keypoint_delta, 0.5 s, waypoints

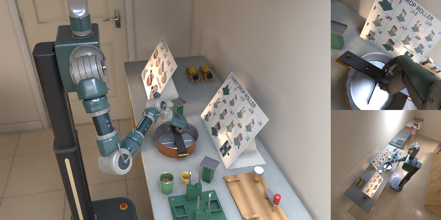R 55 962 1181, -4 99 15, 98 1 19, 33, tips 16 22 124, 23 69 126, 7 69 125, -10 43 56, -22 41 51. Base. Camera 1048, 0 58 82, 100 0 0

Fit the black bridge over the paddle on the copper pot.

R500499500481501496520501504t500491500i500512500m500512500r500499503l500499503 B500500500
